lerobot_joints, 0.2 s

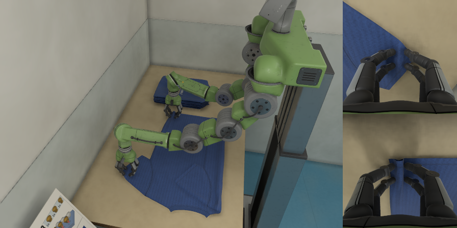R joints 15 -6 42 63 137 123 -57, 486 -305 16, 0 0 -100, -100 1 0, 19, tips 18 -17 146, 18 17 146, -18 17 146, -18 -18 146. L joints -1 33 9 50 143 112 -35, 620 186 16, 1 0 -100, 100 0 1, 17, tips 18 16 146, 18 -17 146, -18 -18 146, -18 19 146. Torso joints 730. Base. Camera 230 1113 1130, 15 -78 -61, -98 -19 1
{"right_j1.pos": 14.7, "right_j2.pos": -5.9, "right_j3.pos": 42.3, "right_j4.pos": 62.8, "right_j5.pos": 137.1, "right_j6.pos": 123.1, "right_j7.pos": -56.7, "right_grip.pos": 15, "right_thumb_x.pos": 18.1, "right_thumb_y.pos": -17.4, "right_thumb_z.pos": 146.1, "right_index_x.pos": 18.4, "right_index_y.pos": 17.3, "right_index_z.pos": 146.3, "right_middle_x.pos": -18.4, "right_middle_y.pos": 17.2, "right_middle_z.pos": 145.9, "right_ring_x.pos": -18.4, "right_ring_y.pos": -18.3, "right_ring_z.pos": 146.3, "left_j1.pos": -1.3, "left_j2.pos": 33.2, "left_j3.pos": 8.6, "left_j4.pos": 50.1, "left_j5.pos": 143.5, "left_j6.pos": 111.6, "left_j7.pos": -35.3, "left_grip.pos": 13, "left_thumb_x.pos": 18.5, "left_thumb_y.pos": 16.1, "left_thumb_z.pos": 146.5, "left_index_x.pos": 18.4, "left_index_y.pos": -16.9, "left_index_z.pos": 146.3, "left_middle_x.pos": -18.4, "left_middle_y.pos": -17.8, "left_middle_z.pos": 146.0, "left_ring_x.pos": -18.4, "left_ring_y.pos": 18.5, "left_ring_z.pos": 146.1, "t1.pos": 729.5, "forward.pos": 0.0, "left.pos": 0.0, "turn_left.pos": 0.0}

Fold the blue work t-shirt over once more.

{"right_j1.pos": 14.8, "right_j2.pos": -6.5, "right_j3.pos": 42.5, "right_j4.pos": 63.2, "right_j5.pos": 137.1, "right_j6.pos": 123.1, "right_j7.pos": -57.0, "right_grip.pos": 10, "right_thumb_x.pos": 18.1, "right_thumb_y.pos": -13.4, "right_thumb_z.pos": 146.1, "right_index_x.pos": 18.4, "right_index_y.pos": 13.3, "right_index_z.pos": 146.3, "right_middle_x.pos": -18.4, "right_middle_y.pos": 14.2, "right_middle_z.pos": 145.9, "right_ring_x.pos": -18.4, "right_ring_y.pos": -14.3, "right_ring_z.pos": 146.3, "left_j1.pos": -1.3, "left_j2.pos": 32.3, "left_j3.pos": 9.0, "left_j4.pos": 50.8, "left_j5.pos": 143.2, "left_j6.pos": 112.1, "left_j7.pos": -35.6, "left_grip.pos": 8, "left_thumb_x.pos": 18.5, "left_thumb_y.pos": 11.0, "left_thumb_z.pos": 146.5, "left_index_x.pos": 18.4, "left_index_y.pos": -12.9, "left_index_z.pos": 146.2, "left_middle_x.pos": -18.4, "left_middle_y.pos": -13.8, "left_middle_z.pos": 146.0, "left_ring_x.pos": -18.4, "left_ring_y.pos": 14.5, "left_ring_z.pos": 146.1, "t1.pos": 729.2, "forward.pos": -0.1, "left.pos": 0.0, "turn_left.pos": 0.0}
